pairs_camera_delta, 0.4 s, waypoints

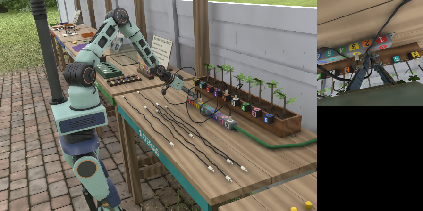R 204 -58 1937, 75 47 48, -38 -29 88, 10. Base. Camera 1595, -9 -93 -36

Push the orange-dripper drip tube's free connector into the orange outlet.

position x=-2 y=+26 z=+6 rotation rx=-2.2 ry=-1.0 rz=+3.1 grip=-10
